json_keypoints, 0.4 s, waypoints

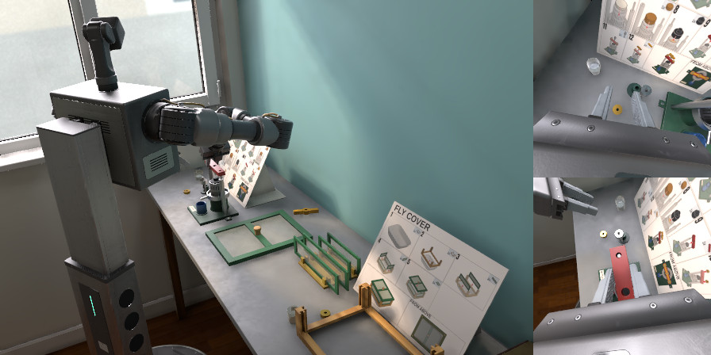R 499 38 205, 29 52 -80, 87 -49 0, 28. L 553 257 144, 63 -23 -74, -33 -94 0, 34. Base. Camera -925 -1329 1002, 72 56 -41, 58 -81 -7
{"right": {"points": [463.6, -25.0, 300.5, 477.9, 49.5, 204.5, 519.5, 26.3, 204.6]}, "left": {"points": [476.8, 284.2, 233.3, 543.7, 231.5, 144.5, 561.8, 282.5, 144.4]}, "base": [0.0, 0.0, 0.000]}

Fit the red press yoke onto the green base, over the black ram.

{"right": {"points": [463.5, -25.0, 291.8, 482.6, 46.7, 195.7, 514.6, 28.9, 195.7]}, "left": {"points": [476.3, 284.2, 233.6, 543.2, 231.5, 144.8, 561.3, 282.5, 144.7]}}
